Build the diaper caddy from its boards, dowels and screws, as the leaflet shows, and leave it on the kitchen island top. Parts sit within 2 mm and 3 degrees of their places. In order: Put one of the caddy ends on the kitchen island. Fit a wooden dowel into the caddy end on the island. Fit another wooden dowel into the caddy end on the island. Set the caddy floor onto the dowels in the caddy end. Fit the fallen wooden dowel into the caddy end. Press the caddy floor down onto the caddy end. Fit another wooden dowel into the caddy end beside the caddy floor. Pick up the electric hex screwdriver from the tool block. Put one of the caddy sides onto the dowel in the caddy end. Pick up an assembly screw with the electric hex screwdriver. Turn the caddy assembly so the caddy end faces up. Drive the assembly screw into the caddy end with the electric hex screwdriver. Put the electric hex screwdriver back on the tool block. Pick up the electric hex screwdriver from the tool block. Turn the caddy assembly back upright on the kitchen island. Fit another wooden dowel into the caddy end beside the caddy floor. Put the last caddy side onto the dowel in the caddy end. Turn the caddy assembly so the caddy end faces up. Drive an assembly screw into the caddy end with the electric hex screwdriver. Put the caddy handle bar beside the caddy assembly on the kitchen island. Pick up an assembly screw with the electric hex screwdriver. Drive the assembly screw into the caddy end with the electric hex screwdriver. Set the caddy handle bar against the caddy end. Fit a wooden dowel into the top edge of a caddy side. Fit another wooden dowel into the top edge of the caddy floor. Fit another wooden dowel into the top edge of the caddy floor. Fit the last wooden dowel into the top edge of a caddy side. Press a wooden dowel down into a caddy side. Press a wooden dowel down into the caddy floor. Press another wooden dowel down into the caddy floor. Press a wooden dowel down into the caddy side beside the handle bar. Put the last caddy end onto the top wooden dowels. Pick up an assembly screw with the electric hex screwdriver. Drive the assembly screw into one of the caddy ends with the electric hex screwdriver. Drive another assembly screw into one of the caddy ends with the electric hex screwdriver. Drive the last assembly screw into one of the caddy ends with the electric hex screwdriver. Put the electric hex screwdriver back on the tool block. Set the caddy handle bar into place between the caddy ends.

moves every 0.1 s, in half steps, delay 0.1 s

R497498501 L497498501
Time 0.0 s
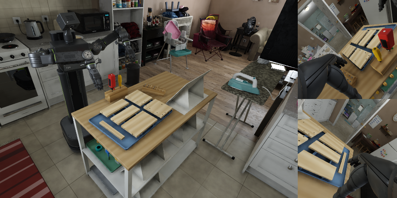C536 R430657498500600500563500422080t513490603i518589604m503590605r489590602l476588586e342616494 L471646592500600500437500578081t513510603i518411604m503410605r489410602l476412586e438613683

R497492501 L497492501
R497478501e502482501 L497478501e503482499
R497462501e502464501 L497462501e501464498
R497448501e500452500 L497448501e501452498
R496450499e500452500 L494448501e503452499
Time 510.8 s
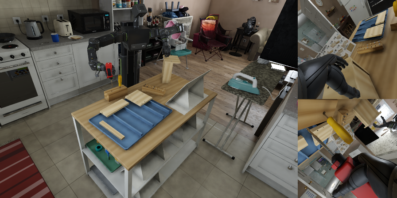C536 R446655539547500412588500547034t516495605i519543600m504540601r487541599l477547589e387633636 L552649649500600499470501595070t513502604i518420605m504419605r489419602l476418589e592603732

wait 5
R525490505502496501500e512492489
R553482505503494499500e524490480
R589464505503488499500
R612452507501486498500
R622438509498484499500
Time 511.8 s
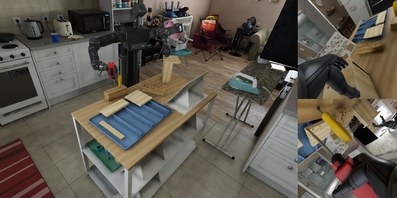C536 R455652539551501414586499551034t516495605i519543600m504540601r488541599l477546589e392631633 L552649649500600499470501595070t513502604i518420605m504419605r489419602l476418589e592603732

R623432515496484499500
R621428523493482500500
R618426530493482500500
R616428539493482503500
R615430548495484504500e549464478
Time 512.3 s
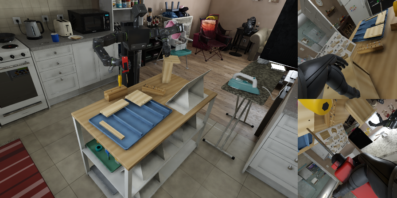C536 R482638542561497421579500561034t516495605i519543600m504540601r488541599l477546589e402627627 L552649649500600499470501595070t513502604i518420605m504419605r489419602l476418589e592603732

R614434557495484504500e547460481
R613440566497482505500
R610444573498482506500
R608450580499482504500
R606454586501484506500
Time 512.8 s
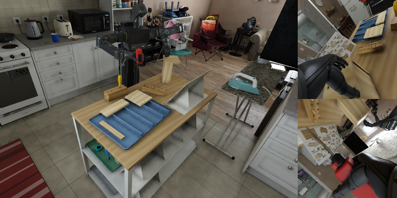C536 R507626555571498429571504570034t516495605i519543600m504540601r488541599l477546589e410619624 L552649649500600499470501595070t513502604i518420605m504419605r489419602l476418589e591603732

R603458591501484506500
R600460594501486506500
R598462597501486506500
R597462599502486504500
R596462600504486505500
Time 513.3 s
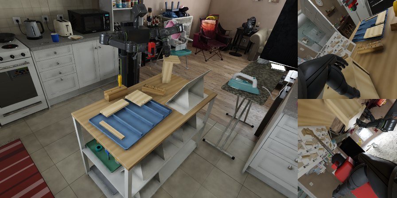C536 R529618574578501437563506578034t516495605i519543600m504540601r488541599l477546589e419612623 L552649649500600499470501595070t513502604i518420605m504419605r489419602l476418589e591603732

R596458600503486502500e562458502
R594458599503488502500e568456503
R593456601502488501500e570456507
R591454600501488503500
R589452600501488503500
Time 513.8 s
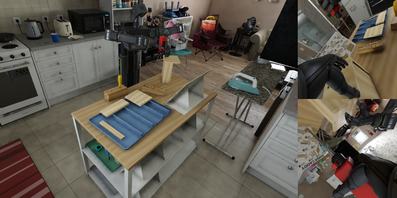C536 R550609594583504444555505583034t516495605i519543600m504540601r488541599l477546589e433602624 L552649649500600499470501595070t513502604i518420605m504419605r489419602l476418589e591603732

R586450601499490502500
R584450604497490501500
R578452605496490499500
R564456598496492499500
R547464583496492499500
